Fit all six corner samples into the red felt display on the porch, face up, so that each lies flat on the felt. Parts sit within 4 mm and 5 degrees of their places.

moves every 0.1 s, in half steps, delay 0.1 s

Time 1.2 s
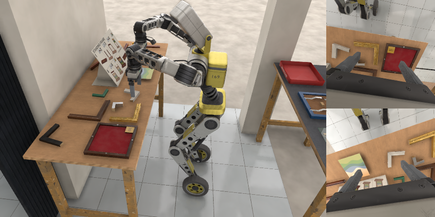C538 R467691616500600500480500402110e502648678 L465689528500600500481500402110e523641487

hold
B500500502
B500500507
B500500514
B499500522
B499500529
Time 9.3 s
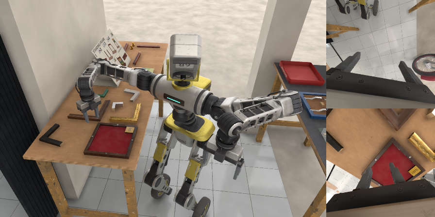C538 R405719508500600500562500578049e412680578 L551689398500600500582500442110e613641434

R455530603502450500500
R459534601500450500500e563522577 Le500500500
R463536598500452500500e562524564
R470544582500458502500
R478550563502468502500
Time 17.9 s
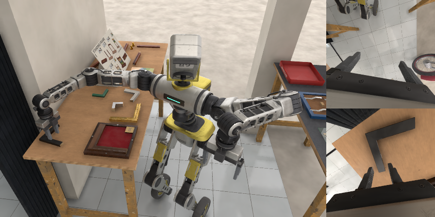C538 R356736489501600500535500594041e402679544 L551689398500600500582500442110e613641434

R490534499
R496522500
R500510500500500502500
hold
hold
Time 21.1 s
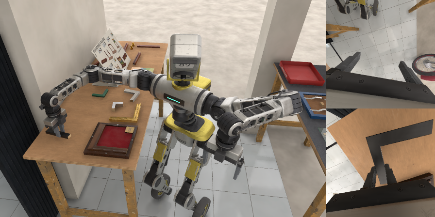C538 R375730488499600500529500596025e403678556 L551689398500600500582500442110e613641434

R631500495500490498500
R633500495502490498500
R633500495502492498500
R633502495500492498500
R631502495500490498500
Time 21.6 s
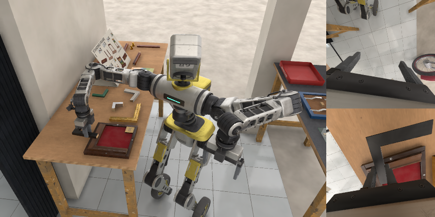C538 R411730487499600501521500598025e404678558 L551689398500600500582500442110e613641434

R627504495500490498500e493488457
R613508496500492498500
R594514497500494498500
R566528497500496496500
R538538499
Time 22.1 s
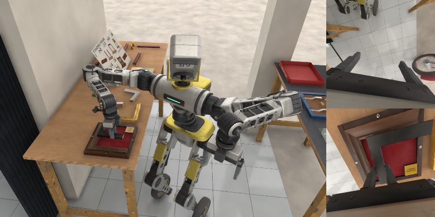C538 R440733486499600500513500599025e402677546 L551689398500600500582500442110e613641434

R516534499
R504522500
R500510500
hold
hold
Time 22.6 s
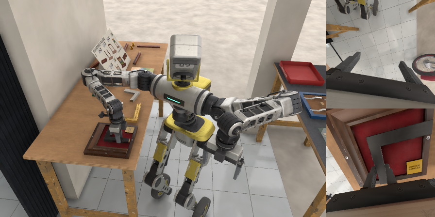C538 R443739486500600500513500599025e402679545 L551689398500600500582500442110e613641434

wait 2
R500502500502500502500
R500506500
R500512500
R500514500
R502512502
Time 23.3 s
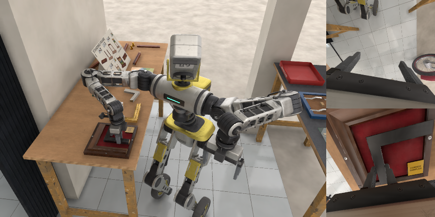C538 R443741486499600501513499599025e402680544 L551689398500600500582500442110e613641434

R502508502
R502506502
hold
R500502500500500500500
hold
hold
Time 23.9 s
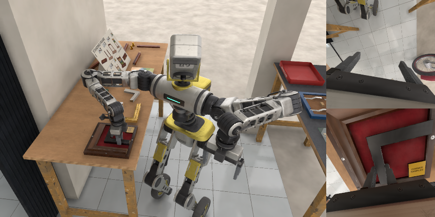C538 R444743486499600501513499599025e402681544 L551689398500600500582500442110e613641434

R500502500500500500513
hold
R500500500
hold
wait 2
R500490500
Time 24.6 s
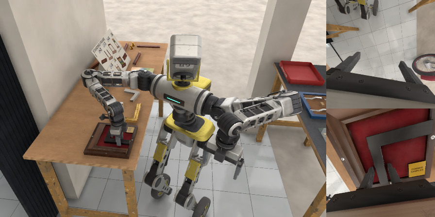C538 R444743486499600501513499599038e402681544 L551689398500600500582500442110e613641434

R500478500
R498458500
R492444497
R475450488
R459468481
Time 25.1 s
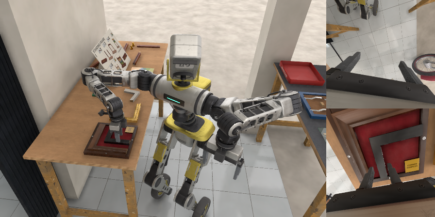C538 R442733486499600501513500599038e402677545 L551689398500600500582500442110e613641434

R461486483
R473496490
hold
hold
R500502500
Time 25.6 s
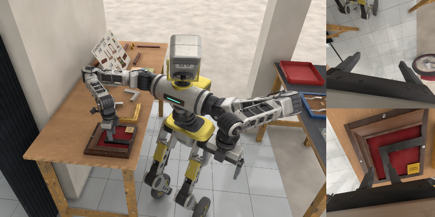C538 R435730483500600501513499599038e402677546 L551689398500600500582500442110e613641434

hold
hold
hold
B496500496
B486500484
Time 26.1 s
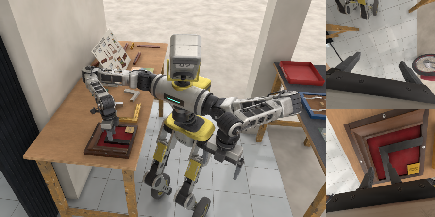C538 R435730483500600501513499599038e403677547 L551689398500600500581500442110e613641434

B472501467
R500498504 L500498504 B458502451
R500498504 B449503440
L500498502 B445503435
B446503436
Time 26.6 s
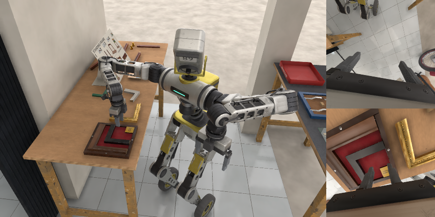C538 R445730519500600501532499595038e425677588 L542689413500600500569500428110e610640437

B450503441
B459502451
L500502498 B472501466
B487500484
R498502496 L500502496
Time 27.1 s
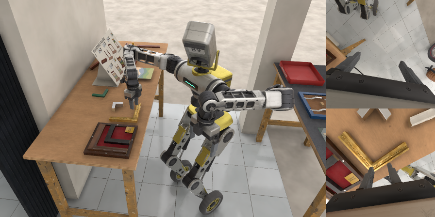C538 R459730547500600501546500589038e450677618 L538689427500600500557500418110e609640440

hold
hold
hold
hold
hold
R496502494500492500507
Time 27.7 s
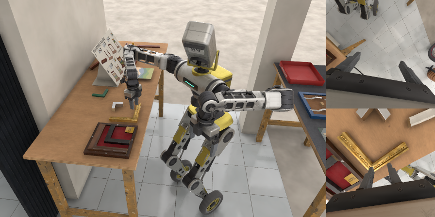C538 R458730546500600501546499589038e449677617 L538689427500600500557500418110e609641440

R489502485500480500500
R480506473500466500500
R473508462498454500500
R471514458498456500500
R473522462500466500500
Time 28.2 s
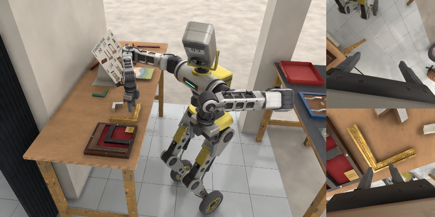C538 R453732540500600500519500598045e446678610 L538689427500600500557500418110e609641440

R482532475500482500500
R491534487
R498528496
R500516500
R502508500
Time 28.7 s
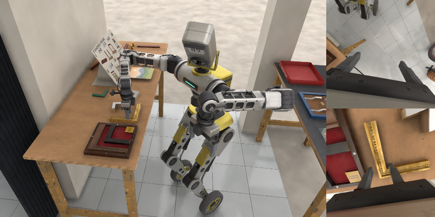C538 R450739535500600500508500600045e445681607 L538689427500600500557500418110e609641440

hold
R500500500
hold
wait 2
R498506500
R498514500500498500500
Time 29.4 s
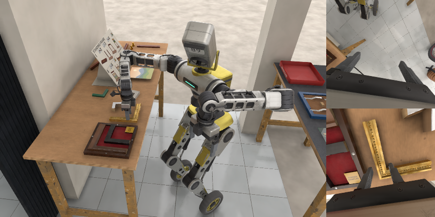C538 R450740535500600500508500600045e445681607 L538689427500600500557500418110e609641440

R498518500
R500518500
R500514500
R500508500
R500504500
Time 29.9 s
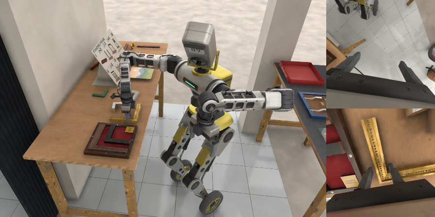C538 R450744535500600500507500600045e445683606 L538689427500600500557500418110e609641440

hold
hold
hold
R500500500498500500479
hold
R500500500500500500500
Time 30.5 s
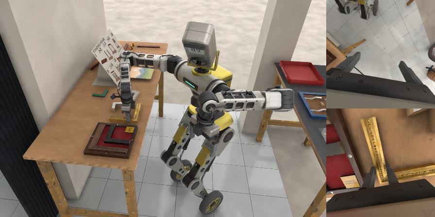C538 R450744535500600500507500600029e445683607 L538689427500600500557500418110e609641440

R500500500
R500500500500500500493
R500500500500500500504
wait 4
R500486500e498488502
R498468498500504500500e500480498
R495446492500518500500
R487434481500534500500
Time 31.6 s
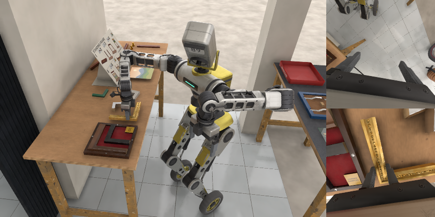C538 R449738534500600500513500599029e445680606 L538689427500600500557500418110e609641440

R471444458500556500500
R456466437500574500500
R447484426500582500500e489488423
R445494424500582500500e494488419
R447500424500582502500
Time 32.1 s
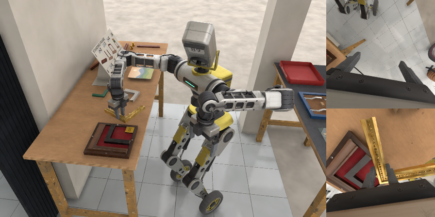C538 R438729518500600500572500570029e443675590 L538689427500600500557500418110e609641440

R447502424500582502500
R447500424500582502500
R447502426500580502500
R452506435498570502500
R460512445498556502500e519502429
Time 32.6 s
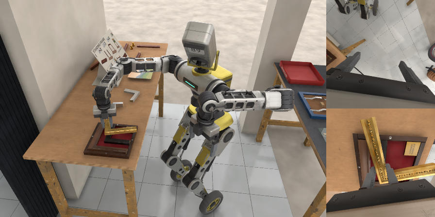C538 R424730498500600500600500503029e445676567 L538689427500600500557500418110e609641440

R471520460500532502500
R480528473500510502500
R489528487
R496518498
R498508500
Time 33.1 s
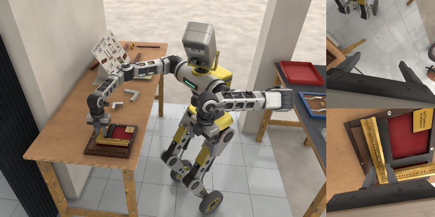C538 R419735491499600500599501488029e448679558 L538689427500600500557500418110e609641440

R500504500
hold
hold
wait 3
R500502500
R498506500500502502500
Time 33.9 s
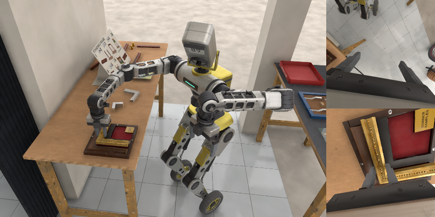C538 R419736491499600500599501488029e448679558 L538689427500600500557500418110e609641440

R498510500
R500510500
R500512500
R500514500
R500512500
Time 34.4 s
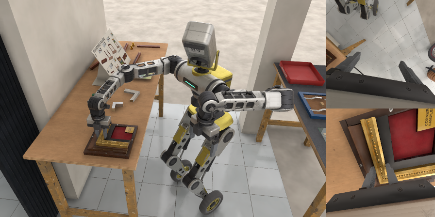C538 R419739491498600500599502487029e448681558 L538689427500600500557500418110e609641440

R500508500
hold
R500502500
hold
hold
R502500500500500500510
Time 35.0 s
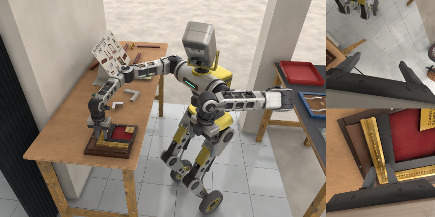C538 R419741491498600500599502487029e448682558 L538689427500600500557500418110e609641440

R502500500500500500508
hold
hold
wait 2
R500486500
R498470506500496500500
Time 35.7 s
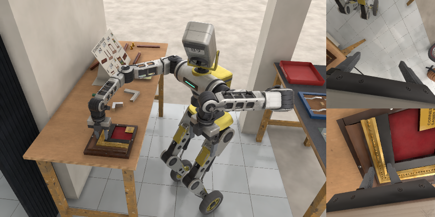C538 R419740491498600500599502487037e448681558 L538689427500600500557500418110e609641440

R492460533500484500500
R485462565500470500500
R477476593500460500500e475480595
R474490606500456500500
R474498614500454498500
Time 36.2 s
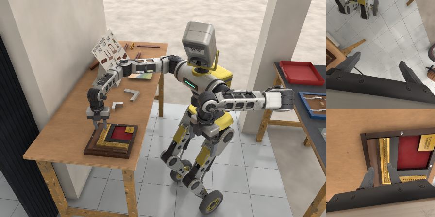C538 R416732507498600500599502512037e443677578 L538689427500600500557500418110e609641440

R474500614500452498500
R474502614502452498500
R474502614502452498500e512498593
R474500614502452500500
R474500614500454500500
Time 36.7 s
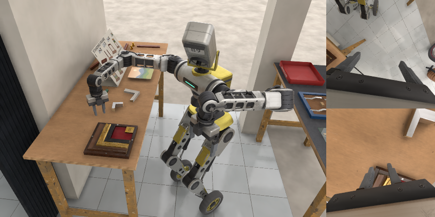C538 R408732539499600499584501554037e445677605 L538689427500600500557500418110e609641440

R474502614500454498500
R474502614502452498500
R474500614502452500500
R474500614502452500500
R474502612502452500500e529500550
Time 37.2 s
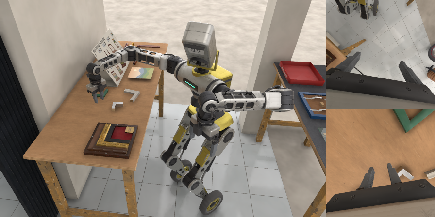C538 R401732570500600499552501585037e452680624 L538689427500600500557500418110e609641440

R474504608500454500500e527496542
R477508597500462500500
R482516581502470500500
R488528551502482500500
R492538526
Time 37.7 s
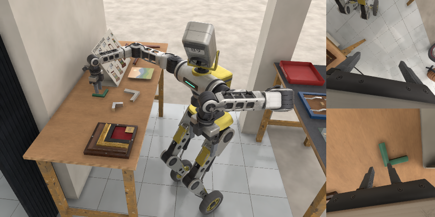C538 R395735596500600500520500598037e458680632 L538689427500600500557500418110e609641440

R497532510
R500522502
hold
hold
R500500498
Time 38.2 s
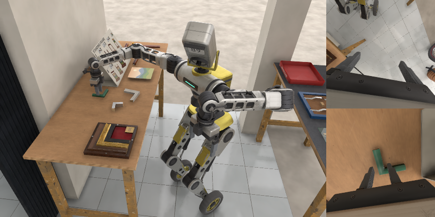C538 R395741598500600500519500598037e458681632 L538689427500600500557500418110e609641440

hold
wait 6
R498508500500500502497
R496516500
R498520500
R500520498
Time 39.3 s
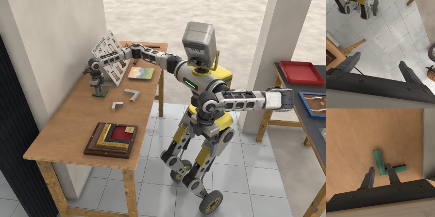C538 R394744598499600500519500598034e458682632 L538689427500600500557500418110e609641440

R500516500
R500510500
hold
hold
hold
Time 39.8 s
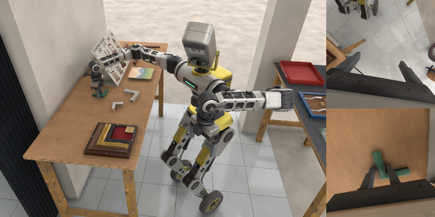C538 R394747598499600500518500598034e458683632 L538689427500600500557500418110e609641440

R500500500500500500480
hold
hold
hold
hold
R500500500500500500493
R500500500500500500504
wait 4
R500486500
R500468498500502500500
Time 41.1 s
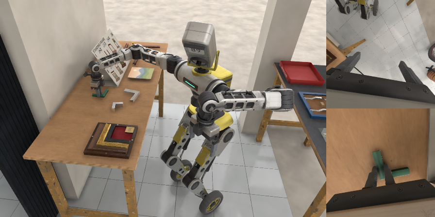C538 R394746598500600500518500598019e458682632 L538689427500600500557500418110e609641440

R505444486500510500500
R516430469500520500500
R530444438500534500500
R544470411500544498500
R549490397500548498500e482490473
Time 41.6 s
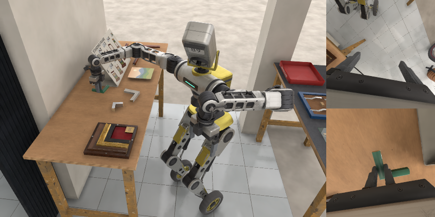C538 R399732588499600500538500593019e457680631 L538689427500600500557500418110e609641440

R551498395500550500500e478492468
R551500395500550500500e478492464
R551502395498548498500
R551500395498548498500
R551498395500550500500
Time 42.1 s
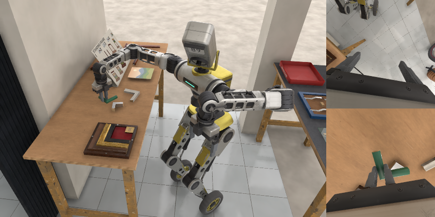C538 R413732559500600500575500566019e450678619 L538689427500600500557500418110e609641440

R551500395500550500500
R551500395500550500500e475492426
R551500395498550500500e479486422
R549500395498548500500
R549502397500548498500
